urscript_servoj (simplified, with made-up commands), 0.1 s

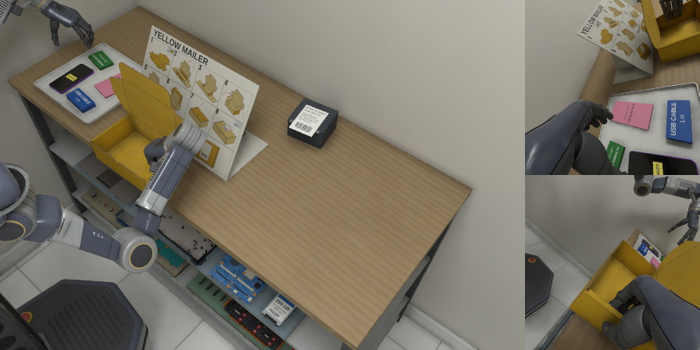R joints 24 43 -39 80 70 -105 -71, 463 -88 921, -1 5 -100, -25 97 5, 4, tips 15 34 124, 20 53 125, 4 52 125, -12 52 121, -28 88 110. L joints 63 69 -41 59 77 -98 -60, 513 470 1022, 0 0 -100, -70 71 0, 92, tips 15 7 124, 21 -100 125, 4 -100 125, -13 -100 121, -27 -97 106. Torso joints 596. Base. Camera 93 -955 2011, 41 48 -78, 76 -65 0
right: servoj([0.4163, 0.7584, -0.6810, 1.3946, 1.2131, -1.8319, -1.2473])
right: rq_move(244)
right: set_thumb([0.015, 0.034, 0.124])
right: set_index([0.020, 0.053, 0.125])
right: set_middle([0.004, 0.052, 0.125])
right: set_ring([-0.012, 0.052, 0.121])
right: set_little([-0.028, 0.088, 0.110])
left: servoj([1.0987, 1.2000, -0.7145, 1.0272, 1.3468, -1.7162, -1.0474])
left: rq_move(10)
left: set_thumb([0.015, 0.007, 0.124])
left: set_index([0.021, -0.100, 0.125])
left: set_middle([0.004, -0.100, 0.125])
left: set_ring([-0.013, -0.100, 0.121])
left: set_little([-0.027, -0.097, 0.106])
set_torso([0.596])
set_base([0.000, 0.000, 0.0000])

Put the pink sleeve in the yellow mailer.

right: servoj([0.4168, 0.7568, -0.6827, 1.4006, 1.2152, -1.8387, -1.2479])
right: rq_move(255)
right: set_thumb([0.013, 0.055, 0.116])
right: set_index([0.020, 0.039, 0.120])
right: set_middle([0.004, 0.048, 0.123])
right: set_ring([-0.012, 0.049, 0.120])
right: set_little([-0.027, 0.089, 0.110])
left: rq_move(11)
left: set_ring([-0.013, -0.101, 0.121])
left: set_little([-0.028, -0.100, 0.104])
set_base([0.003, 0.002, -0.0053])
